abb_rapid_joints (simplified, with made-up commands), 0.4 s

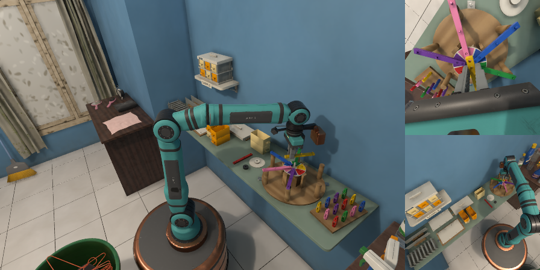R joints -10 -2 96 0 86 -3, 632 97 1017, 0 0 -100, -21 98 0, 13. Base. Camera 455 -783 1718, -22 81 -55, 98 19 -11
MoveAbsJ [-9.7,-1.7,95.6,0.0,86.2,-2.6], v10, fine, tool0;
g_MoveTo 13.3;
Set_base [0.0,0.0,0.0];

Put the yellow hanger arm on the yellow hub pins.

MoveAbsJ [-9.1,1.7,90.8,0.0,87.6,-3.2], v80, fine, tool0;
g_MoveTo 0.3;
Set_base [0.2,-0.1,0.0];
